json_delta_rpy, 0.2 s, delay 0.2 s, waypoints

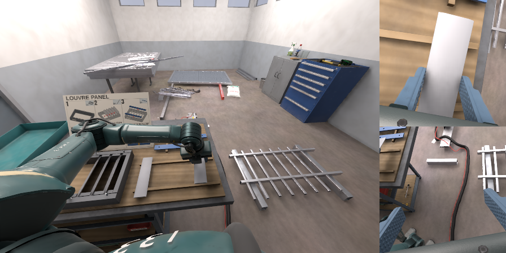R 348 -391 289, 53 48 -70, 64 -77 -5, 110. L 453 101 90, 32 -8 -94, 31 -93 18, 47. Base. Camera 111 28 539, 75 26 -61, 32 -95 0

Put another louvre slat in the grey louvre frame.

{"right": {"position": {"x": 0.7, "y": 0.2, "z": -0.2}, "rotation": {"roll": 0.1, "pitch": -0.2, "yaw": 0.5}}, "left": {"position": {"x": -0.4, "y": 50.5, "z": 17.6}, "rotation": {"roll": -14.5, "pitch": -2.4, "yaw": -10.3}, "grip": 0.34}}
